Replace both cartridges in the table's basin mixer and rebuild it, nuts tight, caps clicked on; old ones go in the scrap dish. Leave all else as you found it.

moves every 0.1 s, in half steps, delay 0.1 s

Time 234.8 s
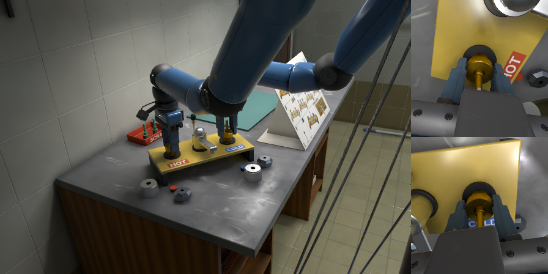C527 R510630512500600500596500529038e577567469 L464630492500600500546500411038e505562423

R500498500501604502500
R500498500501604502500
R500498500501604502500
R500498500500604500500
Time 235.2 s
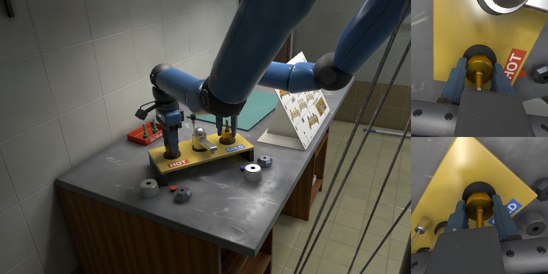C527 R510630512500600500592500461038e577567469 L464630492500600500544500410038e505562423

R500500500500606500500
R500500500500608500500
R500500500500610500500
R500500500500612500500
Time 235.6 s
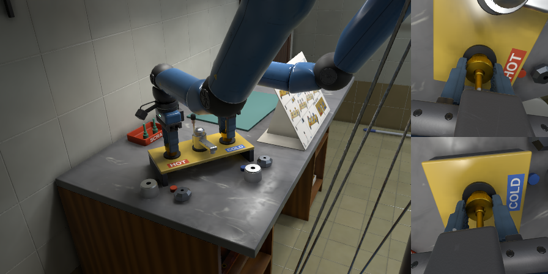C527 R509630512500600500532500405039e577567469 L464630492500600500545500410038e505562423

R500500500500614500490
R500500500500606500490
R502500499499568498490
R502500499500530500461
